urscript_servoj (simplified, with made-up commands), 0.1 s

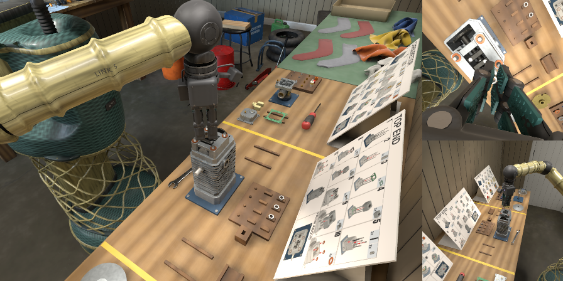R joints 126 49 74 102 -65 -97 -152, 694 -241 267, 1 0 -100, 40 -92 1, 7. Torso joints 463. Base. Camera 877 -678 655, -27 70 -66, 94 33 -4
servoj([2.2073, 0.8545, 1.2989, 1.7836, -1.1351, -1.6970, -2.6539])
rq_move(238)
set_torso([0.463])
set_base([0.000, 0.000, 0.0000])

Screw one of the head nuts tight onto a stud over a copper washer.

servoj([2.2070, 0.8820, 1.3198, 1.8661, -1.1170, -1.6954, -2.7228])
rq_move(239)
set_base([0.000, 0.000, -0.0002])
